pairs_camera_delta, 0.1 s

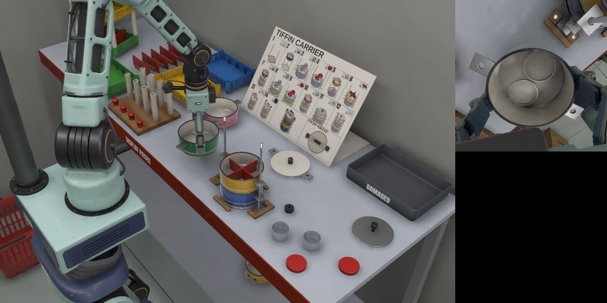R -85 -42 1507, 0 77 64, 12 63 -76, 119. Base. Camera 1011, 0 -78 -63

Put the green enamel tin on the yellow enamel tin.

position x=+3 y=-33 z=-32 rotation rx=+0.0 ry=-7.4 rz=-6.0 grip=-9 | base forward=+0 left=+0 turn_left=+0.0
